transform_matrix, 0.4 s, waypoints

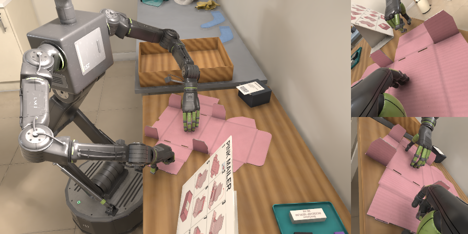R 484 -192 800, 3 14 -99, 20 97 14, 28, tips 16 17 107, 16 77 108, 6 43 74, -10 40 66, -21 39 59. L 477 95 795, 1 -2 -100, -35 94 -3, 96, tips 16 10 122, 21 -106 124, 4 -106 125, -13 -107 122, -29 -105 102. Base. Camera 855 -857 1639, -33 71 -62, 92 39 -3
right matrix: -0.978 0.205 0.031 0.484 0.207 0.969 0.136 -0.192 -0.002 0.139 -0.990 0.800; gripper: 0.028; thumb: 0.016 0.017 0.107; index: 0.016 0.077 0.108; middle: 0.006 0.043 0.074; ring: -0.010 0.040 0.066; little: -0.021 0.039 0.059
left matrix: -0.936 -0.351 0.014 0.477 -0.351 0.936 -0.024 0.095 -0.005 -0.027 -1.000 0.795; gripper: 0.096; thumb: 0.016 0.010 0.122; index: 0.021 -0.106 0.124; middle: 0.004 -0.106 0.125; ring: -0.013 -0.107 0.122; little: -0.029 -0.105 0.102
base: 0.000 0.000 0.000

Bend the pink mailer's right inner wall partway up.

right matrix: -0.978 0.204 0.030 0.486 0.207 0.969 0.136 -0.191 -0.001 0.139 -0.990 0.800; gripper: 0.029; thumb: 0.016 0.016 0.107; middle: 0.006 0.043 0.075; little: -0.021 0.039 0.060
left matrix: -0.941 -0.337 -0.009 0.472 -0.337 0.941 0.000 0.097 0.009 0.003 -1.000 0.780; thumb: 0.011 0.008 0.122; middle: 0.006 -0.105 0.127; little: -0.028 -0.104 0.102
